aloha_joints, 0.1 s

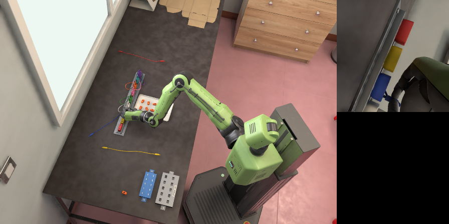R joints -53 120 106 -70 67, 498 -590 55, 11 -96 -28, 99 11 0, 0, tips 18 39 106, 19 56 108, 7 45 62, -10 43 56. Torso joints 497. Base. Camera 748 427 1669, -25 -48 -84, -93 36 7
[-0.919, 2.100, 1.848, -1.215, 1.171, 0.00, 0.018, 0.039, 0.106, 0.019, 0.056, 0.108, 0.007, 0.045, 0.062, -0.010, 0.043, 0.056, 0.497, 0.000, 0.000, 0.000]

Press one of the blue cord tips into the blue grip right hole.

[-0.946, 2.110, 1.841, -1.216, 1.196, 0.00, 0.023, 0.065, 0.084, 0.026, 0.030, 0.084, 0.007, 0.045, 0.063, -0.010, 0.043, 0.056, 0.497, 0.000, 0.000, 0.000]
